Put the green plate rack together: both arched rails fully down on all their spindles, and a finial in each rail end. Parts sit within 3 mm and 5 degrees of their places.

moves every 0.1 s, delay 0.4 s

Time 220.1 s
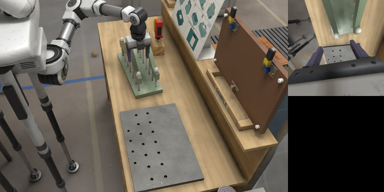C546 R492708514499600501595501531080e417666558

hold
hold
hold
hold
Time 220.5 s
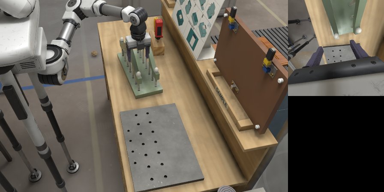C546 R492708514499600501595501531080e417666558

done
